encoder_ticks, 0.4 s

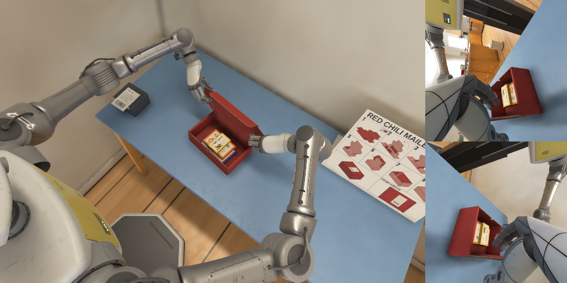R joints 58 43 -44 72 116 -80 -127, 716 -151 973, 39 52 -76, -80 60 -1, 53, tips 13 16 134, 24 85 136, 6 85 136, -12 86 132. L joints 55 35 -29 65 105 -94 -130, 720 160 971, 35 -55 -76, 85 53 1, 53, tips 13 -16 134, 24 -85 136, 6 -85 135, -11 -86 131. Torso joints 781. Base. Camera 246 -297 1828, 34 29 -89, 70 -71 3
2707,2534,1553,2863,3366,1138,599,53,13,16,134,24,85,136,6,85,136,-12,86,132,2674,2446,1720,2792,3239,978,566,53,13,-16,134,24,-85,136,6,-85,135,-11,-86,131,781,0,0,2048

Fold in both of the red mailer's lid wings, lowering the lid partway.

2646,2610,1534,3046,3321,1320,773,39,14,23,134,24,76,136,6,77,135,-12,77,132,2578,2506,1730,2995,3203,1131,749,40,14,-22,134,24,-76,136,6,-77,135,-11,-79,131,782,0,0,2048
